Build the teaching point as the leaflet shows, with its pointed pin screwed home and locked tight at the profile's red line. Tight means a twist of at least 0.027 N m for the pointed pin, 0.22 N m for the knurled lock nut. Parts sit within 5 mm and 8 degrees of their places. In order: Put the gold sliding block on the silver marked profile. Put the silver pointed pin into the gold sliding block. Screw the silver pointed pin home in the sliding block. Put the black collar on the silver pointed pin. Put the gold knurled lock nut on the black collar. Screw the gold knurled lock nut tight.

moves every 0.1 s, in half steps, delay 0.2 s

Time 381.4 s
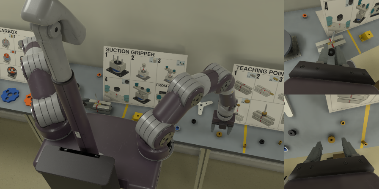C552 R579845459500600500597500476064e555725440 L421832496549572550572500430024e385725486

L500474502
L505448503
L509432509
L514426514
L524444523
L529466530
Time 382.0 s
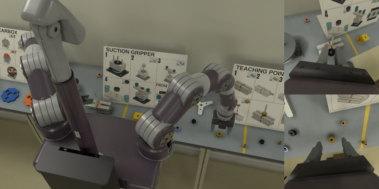C552 R579845459500600500597500476064e555725440 L421823497548572550572500430024e388716485

L529486532502500498500
L525496529
L515510516
L505518505
L500522498
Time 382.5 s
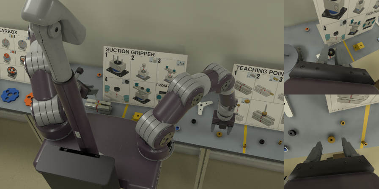C552 R579845459500600500597500476064e555725440 L429816505549571550572500430024e399707486

L497524496
L498530498
L500538498
L500546498
L498552498
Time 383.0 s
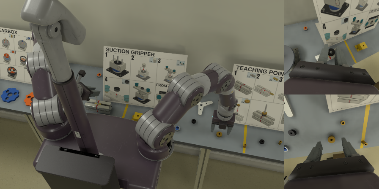C552 R579845459500600500597500476064e555725440 L429822505549571550572500430024e399713488

L497556496
L497554496
L497542496
L499530496
L500520498
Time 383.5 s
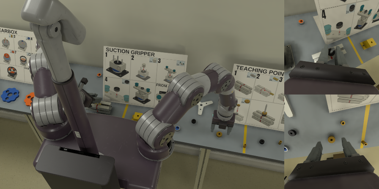C552 R579845459500600500597500476064e555725440 L429836505549571550572500430024e398728490

L498514498
hold
hold
hold
hold
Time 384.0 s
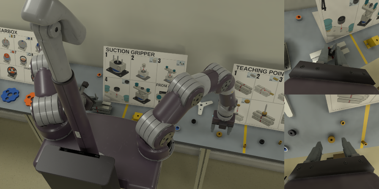C552 R579845459500600500597500476064e555725440 L429841505549571551572500430024e398733490

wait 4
L498500498498500500514
hold
hold
hold
L497494496
L488480486
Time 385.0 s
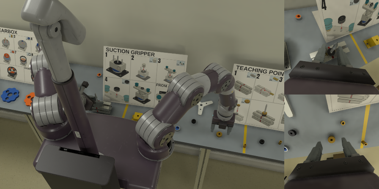C552 R579845459500600500597500476064e555725440 L429841505549571550572499430038e398733490

L476466473502500500500
L469462470509494494500
L472462476517488489500
L475464482522482486500
L476468488526480484462
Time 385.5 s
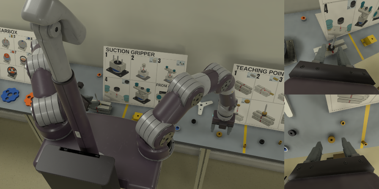C552 R579845459500600500597500476064e555725440 L424835501549568554574501432038e392730488

L477474497526482484500
L475478510526482484500
L473482520525480482500
L474488526525480482500
L479498522526482484500
